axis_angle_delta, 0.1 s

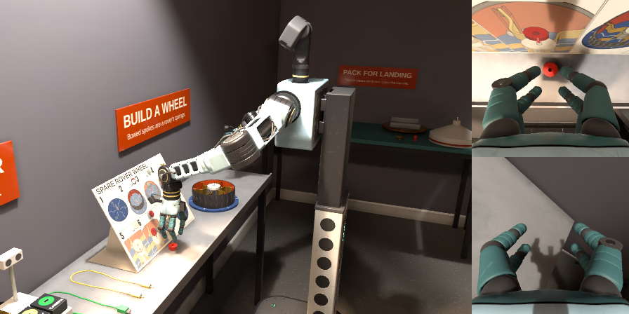R 466 -290 167, 66 -10 -74, 44 -75 49, 69, tips 19 -43 131, 19 43 131, -19 43 131, -19 -43 131. L 379 430 66, 0 0 -100, 0 -100 0, 28, tips 18 22 132, 19 -22 131, -19 -22 131, -19 22 131. Base. Camera -266 1591 762, 32 -90 -30, -94 -34 2

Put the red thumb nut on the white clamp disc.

right position: 0.0 0.0 0.0; gripper: 7.0; thumb: 0.0 0.0 0.0; index: 0.0 -0.1 0.0; middle: 0.0 0.0 0.0; ring: 0.0 0.0 0.0
left position: 0.1 0.0 -1.4; gripper: 2.8; index: 0.0 0.0 0.0; middle: 0.0 0.0 0.0
base: 0.0 0.0 0.0
